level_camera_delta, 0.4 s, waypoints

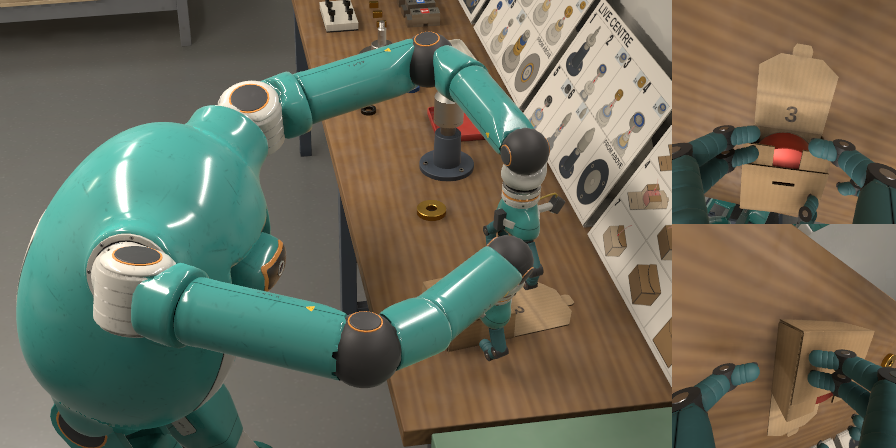R 196 1161 1362, -11 90 42, -42 -43 80, 46, tips 0 -32 130, 12 31 129, -12 31 131. L 269 1131 1467, -1 100 0, 38 0 -92, 47, tips 0 33 130, 12 -31 131, -12 -32 132. Base. Camera 1206, -1 57 82, 100 2 0

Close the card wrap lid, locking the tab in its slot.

R499505500499500500501t500500501i500500504m500501500 L538508524506468505499t500500500i500500501m500501500 B500500500
